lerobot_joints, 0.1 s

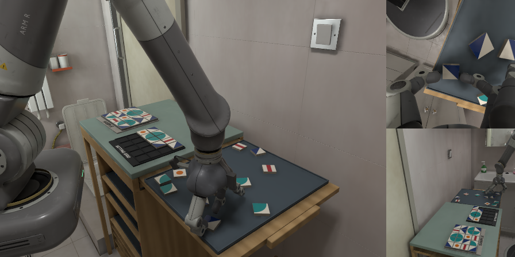R joints 9 21 4 132 -7 31 -56, 454 -33 852, 2 2 -100, 74 68 3, 41, tips 0 -34 158, 30 125 157, 0 31 160, -30 122 160. Torso joints 725. Base. Camera 285 -550 1341, 23 88 -41, 96 -27 -3
{"j1.pos": 9.3, "j2.pos": 20.6, "j3.pos": 3.8, "j4.pos": 131.9, "j5.pos": -7.5, "j6.pos": 30.6, "j7.pos": -56.4, "grip.pos": 27, "thumb_x.pos": 0.0, "thumb_y.pos": -33.6, "thumb_z.pos": 157.9, "index_x.pos": 30.3, "index_y.pos": 124.6, "index_z.pos": 157.0, "middle_x.pos": 0.0, "middle_y.pos": 30.8, "middle_z.pos": 159.8, "ring_x.pos": -30.3, "ring_y.pos": 121.9, "ring_z.pos": 159.5, "t1.pos": 725.4, "forward.pos": 0.0, "left.pos": 0.0, "turn_left.pos": 0.0}

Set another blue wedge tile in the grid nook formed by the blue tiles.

{"j1.pos": 9.2, "j2.pos": 21.3, "j3.pos": 3.7, "j4.pos": 131.9, "j5.pos": -7.4, "j6.pos": 29.9, "j7.pos": -56.0, "grip.pos": 27, "thumb_x.pos": 0.0, "thumb_y.pos": -33.8, "thumb_z.pos": 158.1, "index_x.pos": 30.3, "index_y.pos": 124.6, "index_z.pos": 157.0, "middle_x.pos": 0.0, "middle_y.pos": 31.0, "middle_z.pos": 159.7, "ring_x.pos": -30.3, "ring_y.pos": 125.0, "ring_z.pos": 156.4, "t1.pos": 725.4, "forward.pos": 0.1, "left.pos": 0.0, "turn_left.pos": 0.0}
